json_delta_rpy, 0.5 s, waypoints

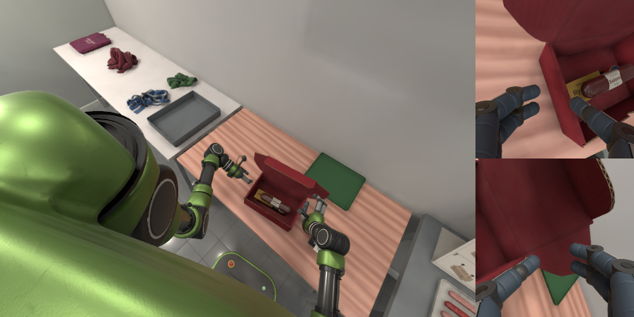R 508 -78 222, 89 24 -39, 45 -37 81, 35, tips 0 -27 146, 12 26 147, -12 26 147. L 499 238 133, 37 -44 -82, -43 -86 28, 35, tips 0 27 146, 12 -26 146, -12 -25 147. Base. Camera 91 39 1005, 46 30 -84, 54 -84 0

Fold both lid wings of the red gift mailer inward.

{"right": {"position": {"x": 45.9, "y": -81.5, "z": -13.0}, "rotation": {"roll": 20.3, "pitch": 11.4, "yaw": 9.5}, "thumb": {"thumb_x": 0.0, "thumb_y": 0.5, "thumb_z": -0.3}, "index": {"index_x": 0.0, "index_y": 0.2, "index_z": 0.2}, "middle": {"middle_x": 0.0, "middle_y": 0.3, "middle_z": 0.2}}, "left": {"position": {"x": 38.8, "y": 32.9, "z": 23.4}, "rotation": {"roll": 7.4, "pitch": -20.0, "yaw": -14.7}, "thumb": {"thumb_x": 0.0, "thumb_y": 0.1, "thumb_z": 0.0}, "index": {"index_x": 0.0, "index_y": -0.1, "index_z": -0.1}, "middle": {"middle_x": 0.0, "middle_y": -0.5, "middle_z": -0.1}}, "base": {"forward": 0.0, "left": -0.1, "turn_left": 0.0}}
